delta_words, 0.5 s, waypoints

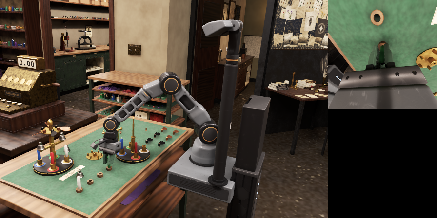R -242 669 1218, -7 99 -15, -90 0 43, 13. Base. Camera 731, 1 30 95, 100 -4 0

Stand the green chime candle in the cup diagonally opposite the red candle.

R left 8 up 45 away 34 tipaway 0 close 4 B500500500
